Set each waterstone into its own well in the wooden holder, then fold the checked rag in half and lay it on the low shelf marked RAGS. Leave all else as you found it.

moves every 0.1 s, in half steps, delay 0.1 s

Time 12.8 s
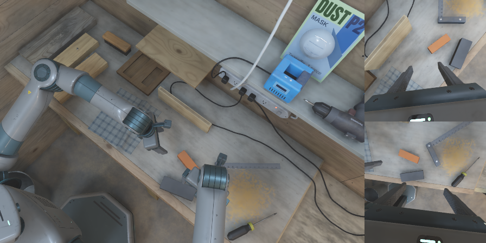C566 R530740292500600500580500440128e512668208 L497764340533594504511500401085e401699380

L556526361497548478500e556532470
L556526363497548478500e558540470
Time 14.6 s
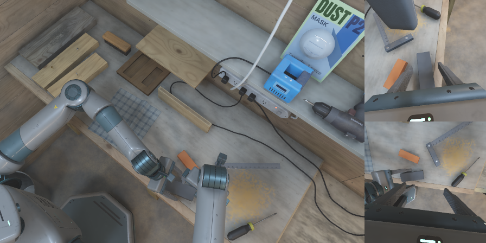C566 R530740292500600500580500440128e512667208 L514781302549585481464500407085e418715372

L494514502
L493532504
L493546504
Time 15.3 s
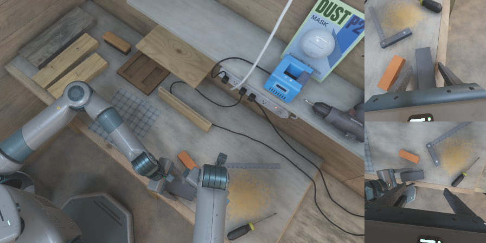C566 R530740292500600500580500440128e512667208 L513789303549585481464500407085e418721373

hold
hold
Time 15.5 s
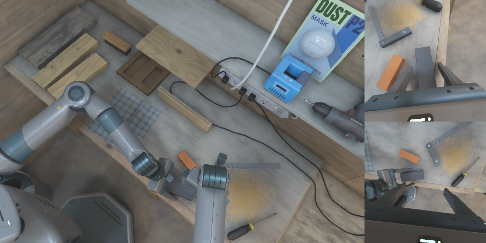C566 R530740292500600500580500440128e512667208 L513789303549585481464500407085e418721373

L498498499500500500460
L498498499500500500460
L496498499500500500460
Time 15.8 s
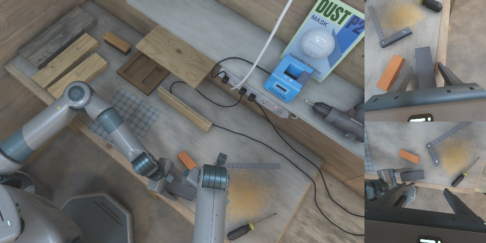C566 R530740292500600500580500440128e512667208 L513789303549585481464500407065e418721373

L496498499500500500460
L496498499500500500490
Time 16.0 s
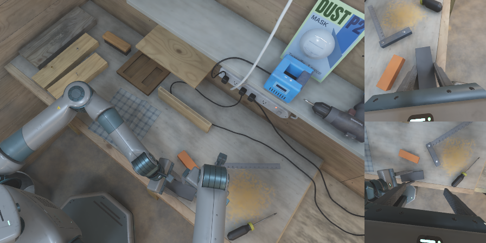C566 R530740292500600500580500440128e512667208 L513789303549585481464500407055e418721373

L496498499500500500490
L496498499500500500490
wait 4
L498464499
L495432504
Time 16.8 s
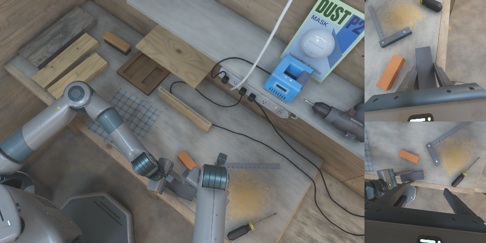C566 R530740292500600500580500440128e512667208 L513789303549585481464500407055e418720373

L483406520499494498500
L464406545501486498500
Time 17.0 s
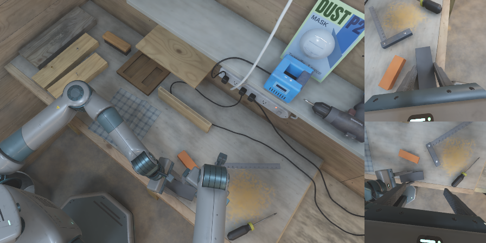C566 R530740292500600500580500440128e512667208 L513783303548586481464500407055e417715374

L439434580501474498500
L418464607501466498500
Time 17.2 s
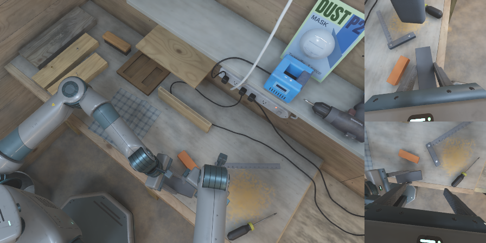C566 R530740291500600500580500440128e512667208 L509775308550585484469501405055e411710377

L408490623501462498500e402474568
L405496628503460497500e397478565
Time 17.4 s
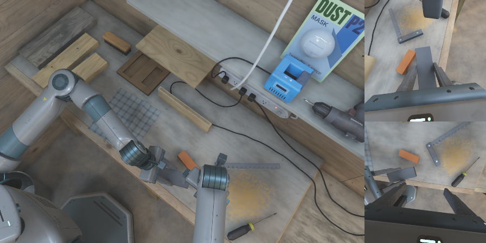C566 R530740292500600500580500440128e512667208 L502773318552585490480501402055e402708384

L405496628504460499500e397482559
L405496626504460499500e397486553
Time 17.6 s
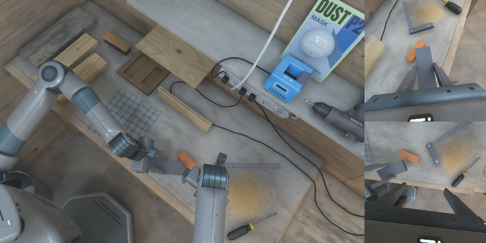C566 R530740292500600500580500440128e512668208 L494773329554584498492502400055e393706389

L408496629504460499500e396492549
L413496631502460499500e396496544
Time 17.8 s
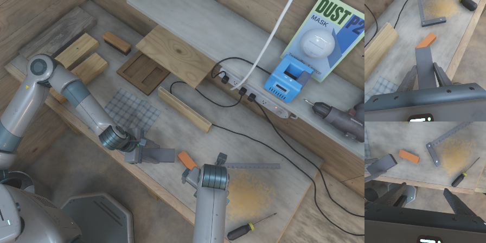C566 R530740292500600500580500440128e512668208 L485773341554584505504503400055e383705394

L419496638502460499500e399502539
L428496641504462499500e404504534
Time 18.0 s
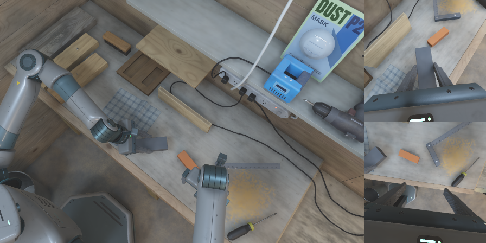C566 R530740292500600500580500440128e512667208 L478773352553584512517504401055e374704397

L438496647504464499500e412510527
L447496648504464499500e421512522
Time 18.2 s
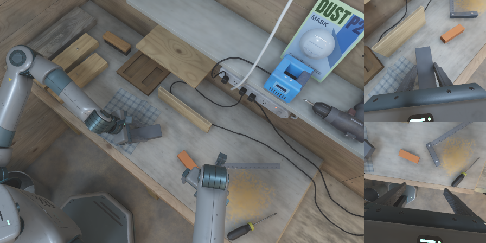C566 R530740292500600500580500440128e512668208 L472773365551584519528504404055e365705400

L454496650504466501500e431514519
L461496652504466501500e442516516
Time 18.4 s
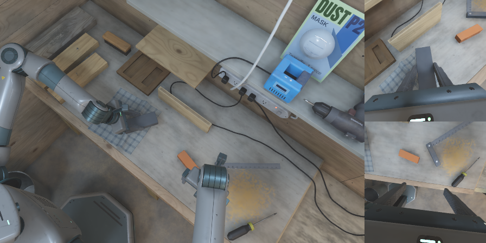C566 R530740292500600500580500440128e512668208 L467773379549584525539505408055e358706402

L464494654504468501500e452518513
L465494653504468499500e461518510
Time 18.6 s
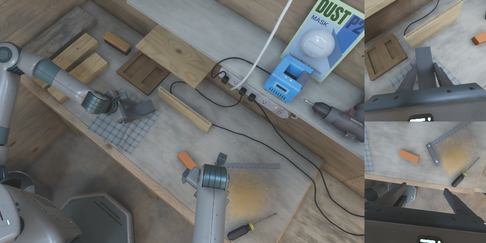C566 R530740292500600500580500440128e512668208 L464773393545584531548506412055e354708403

L465494653504468499500e467516508
L467494652504468499500e477516507
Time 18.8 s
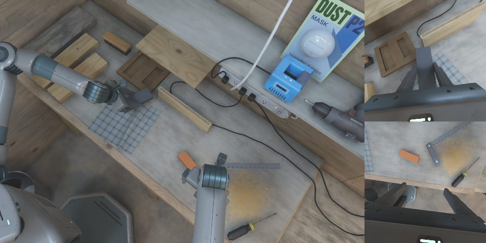C566 R530740292500600500580500440128e512668208 L461773406542583536556507418055e350709404

L467494652504468501500e487516506
L469494652504468501500e497516505
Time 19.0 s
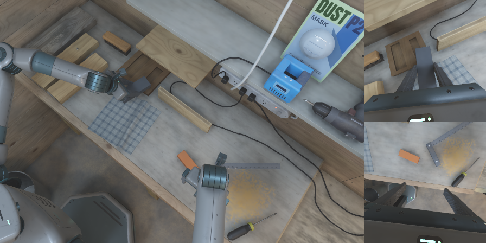C566 R530740292500600500580500440128e512668208 L459773420538583540564507424055e348711404

L472498647504470501500e509514503
L477504637504474501500e518516503
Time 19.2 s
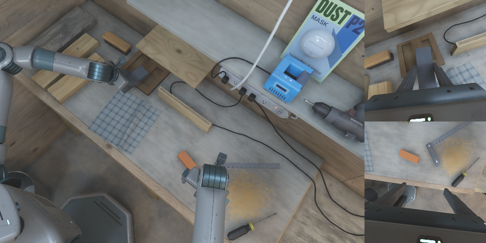C566 R530740292500600500580500440128e512668208 L456773434533583544571508430055e348712405

L492514609504480499500
L508524579504488499500
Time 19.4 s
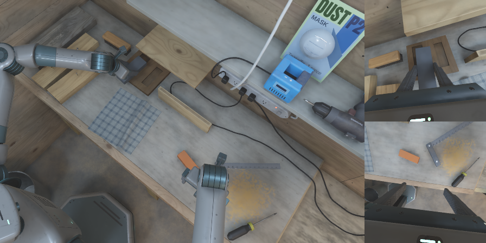C566 R530740292500600500580500440128e512668208 L454774447529583547577509436055e350713405

L520532552
L524536537
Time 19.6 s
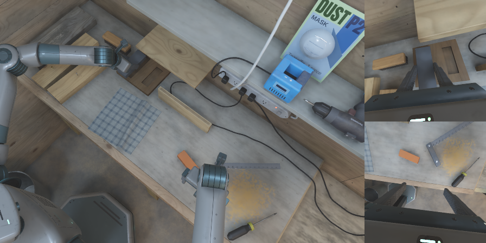C566 R530740292500600500580500440128e512668208 L455777454528583549579509439055e353716405

L519524519
L509510508
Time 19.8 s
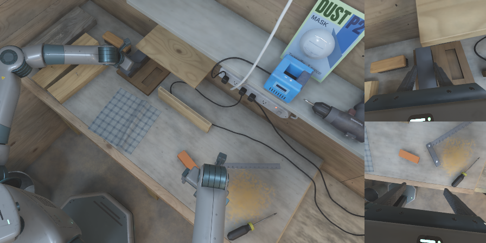C566 R530740292500600500580500440128e512668208 L457781457527583549579510439055e355718406

hold
hold
